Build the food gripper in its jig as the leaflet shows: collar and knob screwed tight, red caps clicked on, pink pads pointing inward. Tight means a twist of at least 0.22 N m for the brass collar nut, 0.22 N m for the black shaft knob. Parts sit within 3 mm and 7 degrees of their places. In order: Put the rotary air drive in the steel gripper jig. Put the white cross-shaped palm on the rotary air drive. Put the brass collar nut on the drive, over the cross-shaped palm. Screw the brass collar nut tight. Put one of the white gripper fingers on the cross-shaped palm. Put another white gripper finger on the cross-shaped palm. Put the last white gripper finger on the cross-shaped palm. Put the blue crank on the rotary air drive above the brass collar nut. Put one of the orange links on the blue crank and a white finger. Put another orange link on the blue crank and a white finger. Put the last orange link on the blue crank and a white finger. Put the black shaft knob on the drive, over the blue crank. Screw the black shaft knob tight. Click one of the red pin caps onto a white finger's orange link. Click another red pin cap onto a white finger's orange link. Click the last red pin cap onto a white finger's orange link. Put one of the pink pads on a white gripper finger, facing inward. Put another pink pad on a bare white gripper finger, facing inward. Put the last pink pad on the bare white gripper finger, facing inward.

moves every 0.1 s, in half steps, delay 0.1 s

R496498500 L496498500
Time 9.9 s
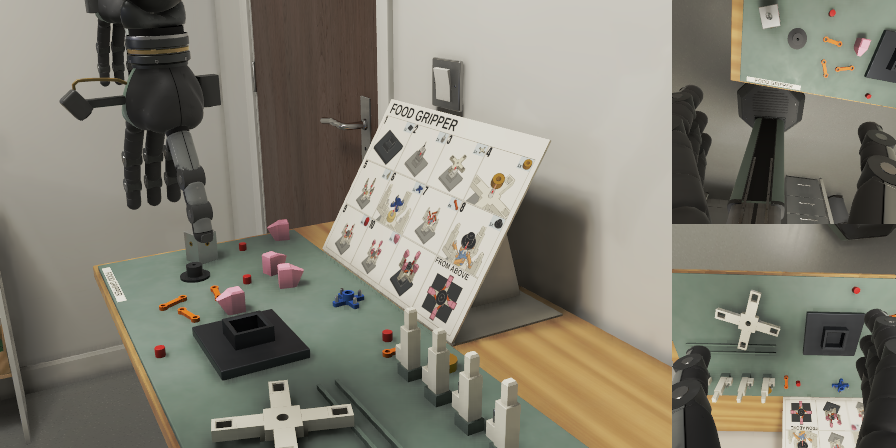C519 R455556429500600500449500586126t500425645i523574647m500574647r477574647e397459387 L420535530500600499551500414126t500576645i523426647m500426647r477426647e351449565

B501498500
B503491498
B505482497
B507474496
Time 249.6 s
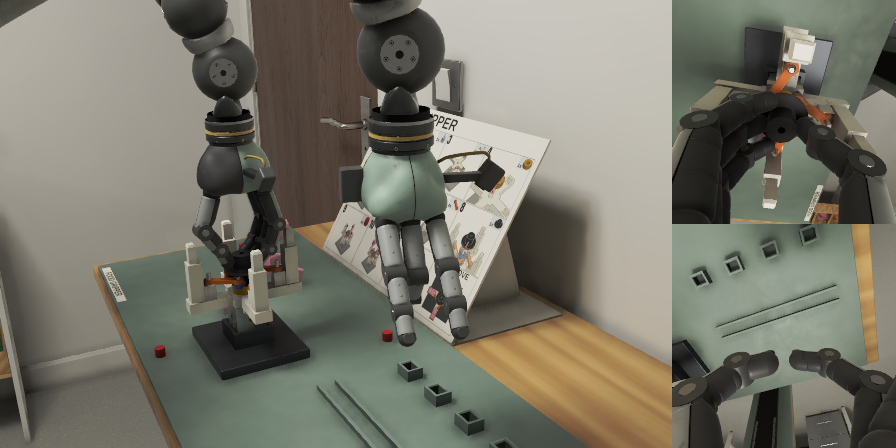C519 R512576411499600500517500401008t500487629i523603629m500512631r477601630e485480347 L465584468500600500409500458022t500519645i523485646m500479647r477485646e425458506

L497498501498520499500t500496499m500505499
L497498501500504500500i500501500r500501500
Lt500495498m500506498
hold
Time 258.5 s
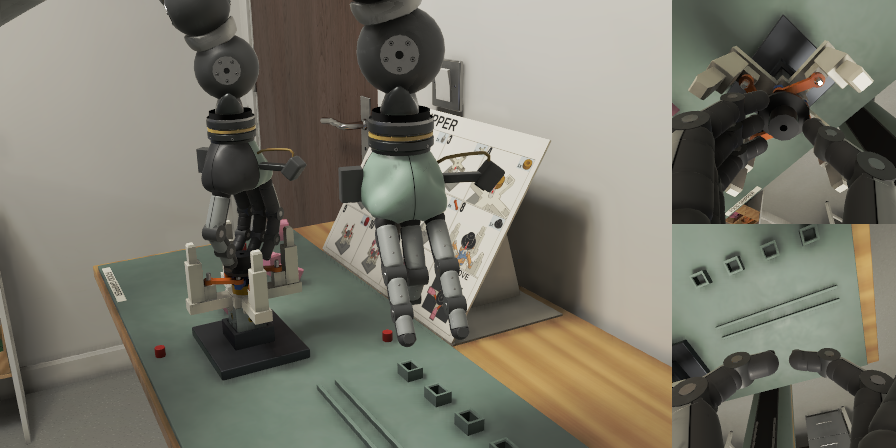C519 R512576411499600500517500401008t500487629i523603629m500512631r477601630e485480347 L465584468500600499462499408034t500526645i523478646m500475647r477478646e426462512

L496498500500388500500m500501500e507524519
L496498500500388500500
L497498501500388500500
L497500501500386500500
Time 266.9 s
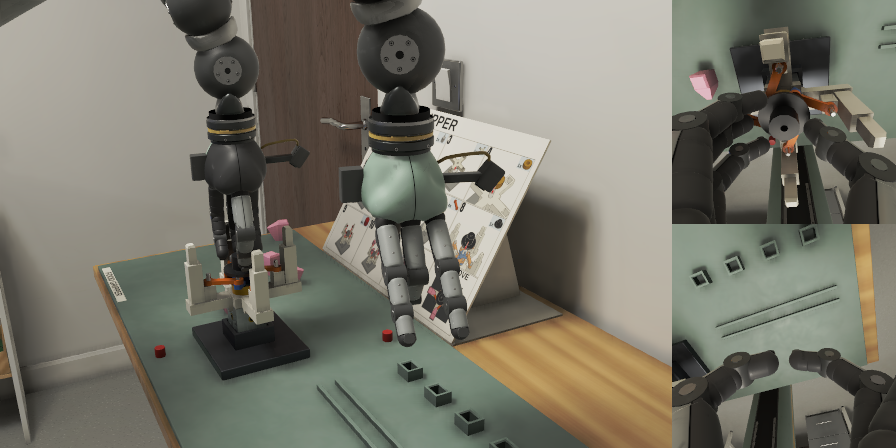C519 R512576411499600500517500401008t500487629i523603629m500512631r477601630e485480347 L465584468500600499534499406044t500528644i523476646m500466646r477479646e427465516

L497502501500408500500m500501500r500500501e507522512
L500502500500424500500t500495500i500504500m500504500r500503500
L501502498500446500500t500492500m500507500r500504500
L498502499500470500500t500495500i500504500m500510500r500504500
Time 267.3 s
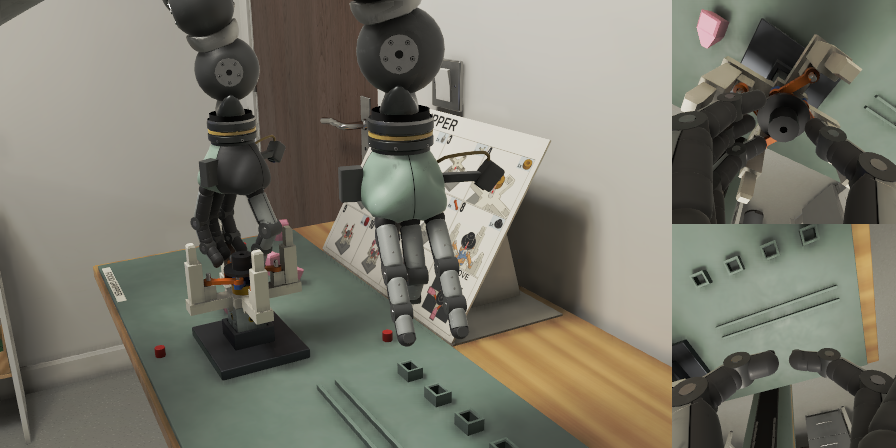C519 R512576411499600500517500401008t500487629i523603629m500512631r477601630e485480347 L465584468500600499582500443041t500527645i523477646m500468646r477478646e428470519

L497500501500486500500t500495500i500504500m500512500r500504500
L497498501501498498500t500495500i500504500m500511500r500504500
L497498501501504498500i500504500m500504500r500504500
L497500501500504500500t500495500i500504500m500499500r500504500
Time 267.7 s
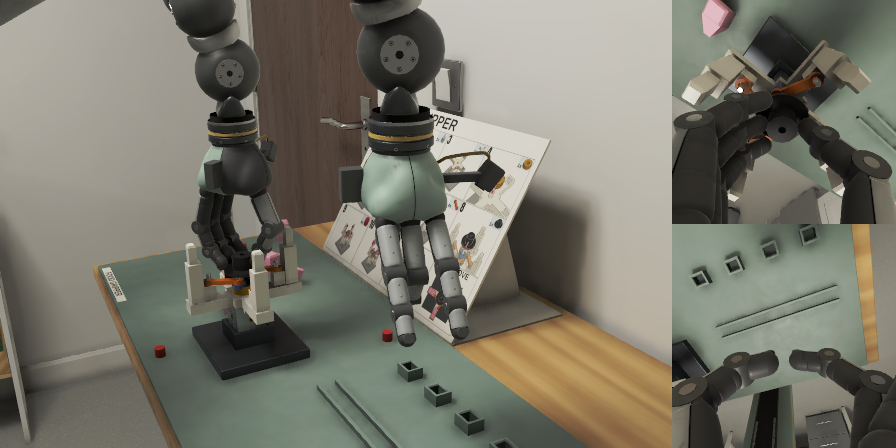C519 R512576411499600500517500401008t500487629i523603629m500512631r477601630e485480347 L466584468500600499587499451024t500521645i523482646m500479647r477483646e428471519

L498502499t500501500i500504500r500504500
Lt500501500i500504501r500504501
L497502501i500504501r500504501
L497502501i500505500r500505500
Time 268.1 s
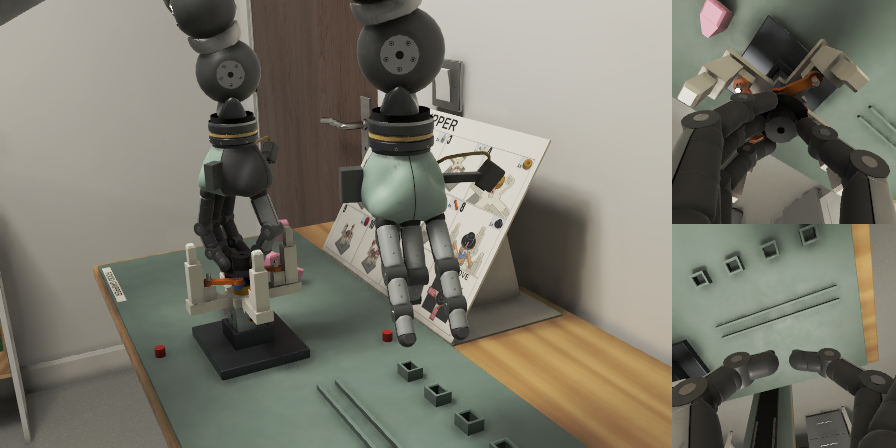C519 R512576411499600500517500401008t500487629i523603629m500512631r477601630e485480347 L466585468500600499587500450026t500521645i523486647m500477647r477487647e428471519

L498502499i500506500r500506500
L498504499i500506500r500506500
L500504500i500506500r500506500
Lt500499500i500501500r500501500
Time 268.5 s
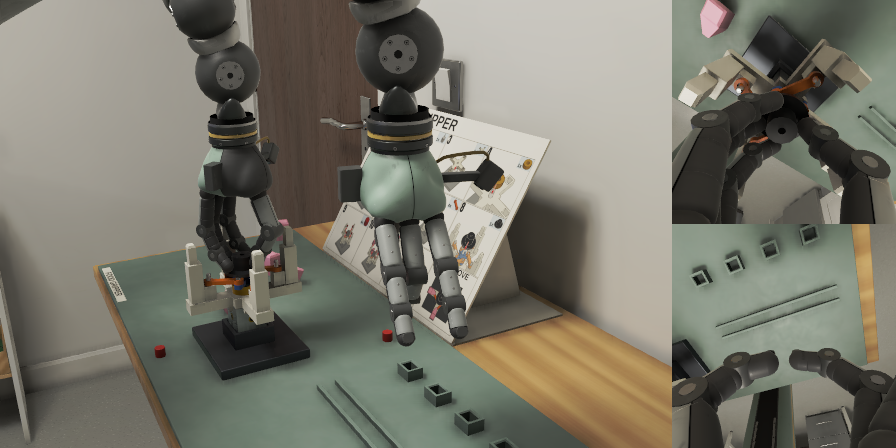C519 R512576411499600500517500401008t500487629i523603629m500512631r477601630e485480347 L466585468500600499587500450026t500521645i523491647m500477647r477492647e429471519

L500506500t500486495i500507497m500507498r500507497
L501508498t500475489i500512494m500514496r500512494
L501508498t500471485i500515492m500517494r500515492
Lt500475487i500511494m500520494
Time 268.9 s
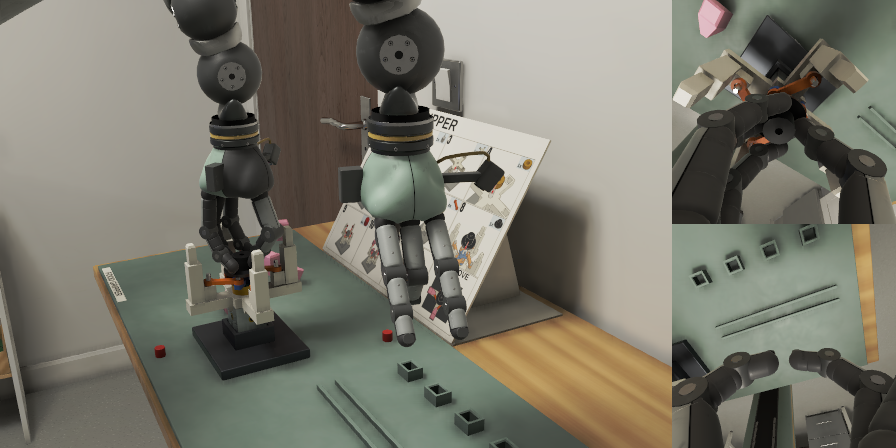C519 R512576411499600500517500401008t500487629i523603629m500512631r477601630e485480347 L466585467500600499587500450021t500515643i523499644m500476646r477501644e429472519

L497508501i500507497m500523494r500507497
L497510501i500503499m500526492r500503499
Lt500479488m500527492
L497512501t500478488i500501500m500525494r500501500
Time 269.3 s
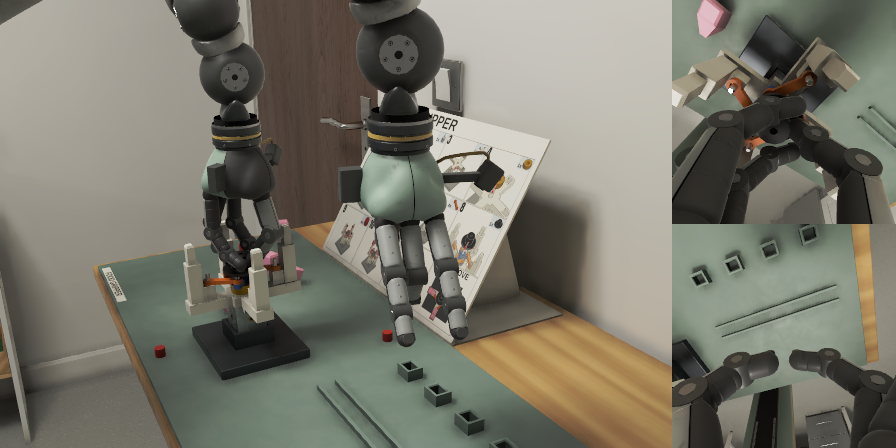C519 R512576411499600500517500401008t500487629i523603629m500512631r477601630e485480347 L467585467499600500587501450020t500511642i523508639m500473646r477509639e429472518

L497512501499504497500m500528492
L496512500499520497500m500524494
L496512500497542496500t500476486i500501500
L494512499497566496500e497490492
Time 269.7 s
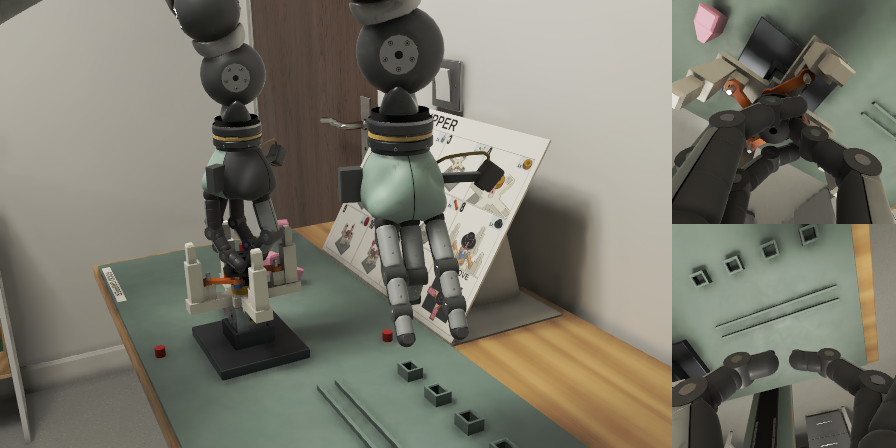C519 R512576411499600500517500401008t500487629i523603629m500512631r477601630e485480347 L467585467499600500581501441019t500510642i523508639m500473646r477510639e430472517

L492512498497584496500e498486486
L493512501497578496500i500501499m500526494r500501499e499490488
L495512502496558498500
L496512503496532498500
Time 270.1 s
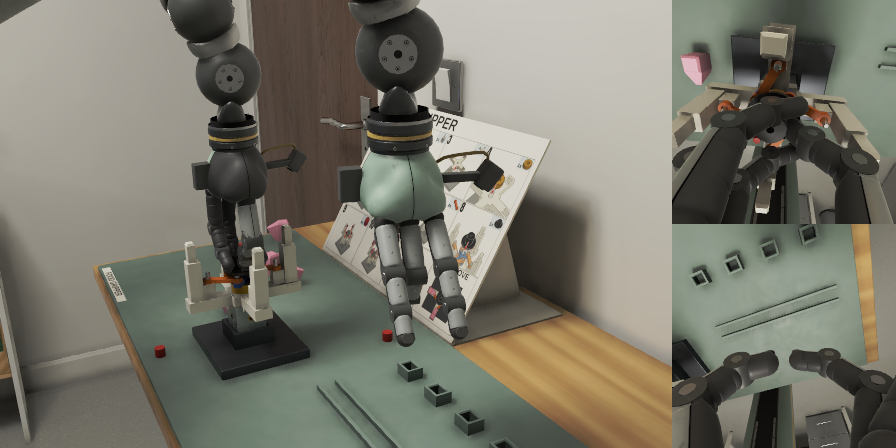C519 R512576410499600500517500401008t500487629i523603629m500512631r477601630e485480347 L465585466499600500540501408018t500508641i523509639m500472646r477510639e429468514

hold
L501512503497504496500
hold
L499512502496506498500
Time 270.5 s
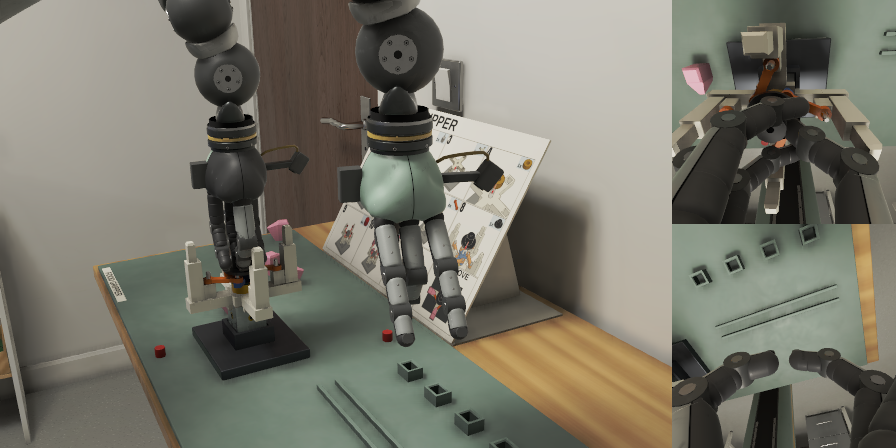C519 R512576411499600500517500401008t500487629i523603629m500512631r477601630e485480347 L465585466499600501532501405018t500508641i523510639m500472646r477511639e429467513

L498512504496520498500
L498512504496532498500
L498512504496538498500
L496512503496538498500
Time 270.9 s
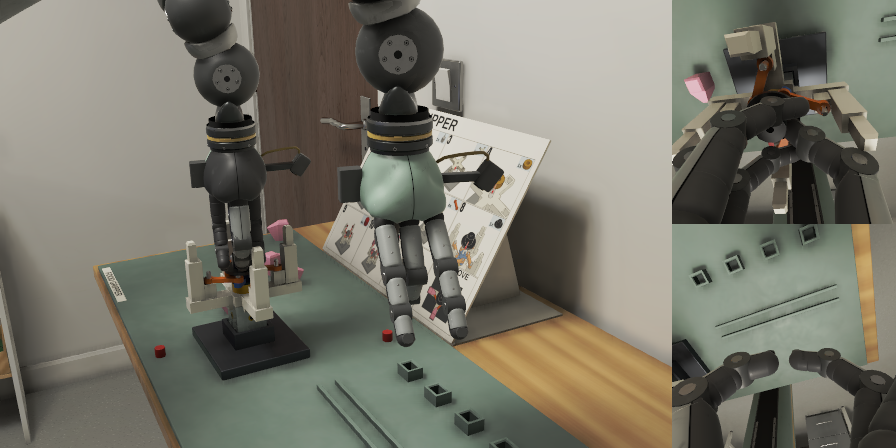C519 R512576411499600500517500401008t500487629i523603629m500512631r477601630e485480347 L465585466499600501518501402018t500508641i523510639m500472646r477511639e429466512

L498512504496526498500
hold
hold
L501504503496498498500
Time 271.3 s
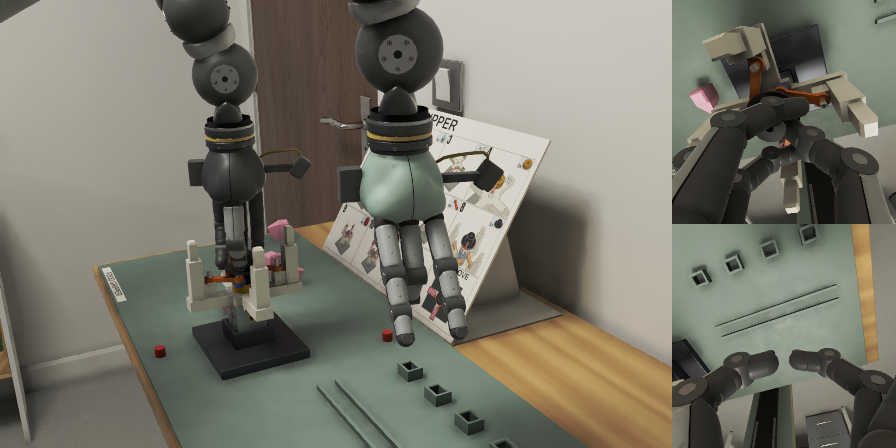C519 R512576411499600500517500401008t500487629i523603629m500512631r477601630e485480347 L465585466499600501505501400018t500508641i523510639m500472646r477511639e428465511

L501496503496494498500t500484491m500520496
L499494506t500495497m500508499
L497494507496500498500t500501500m500501499
L497494507t500501500i500499500m500501499r500499500
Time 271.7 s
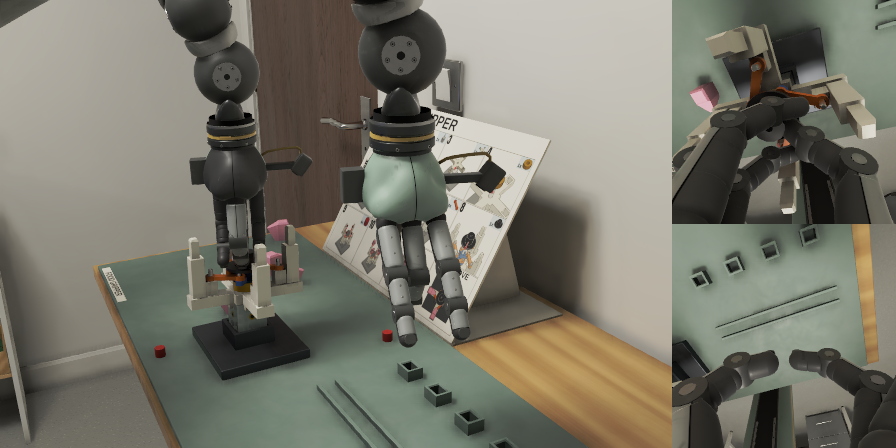C519 R512576411499600500517500401008t500487629i523603629m500512631r477601630e485480347 L465585467500600500508500400020t500508641i523510639m500470647r477511639e428465512

L497496507t500501500i500498500m500500499r500498500
Lm500499499
Lt500501499i500496501m500497500r500496501
Lt500507500i500487504m500493500r500487504
